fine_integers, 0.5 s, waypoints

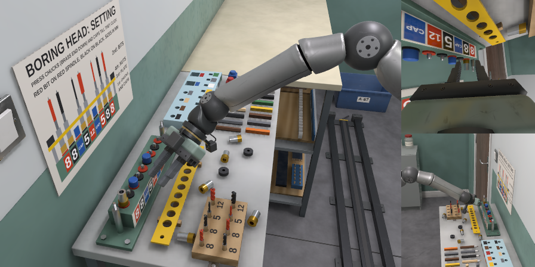R 779 54 921, 50 64 -58, -80 61 -1, 33. Base. Camera 524 651 1515, 19 -79 -59, -97 -22 -2
77865,5424,92096,-10007,20053,4976,3296,0,0,0

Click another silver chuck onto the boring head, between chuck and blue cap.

65674,-6106,87127,-11775,20050,5454,3296,-3,1,1
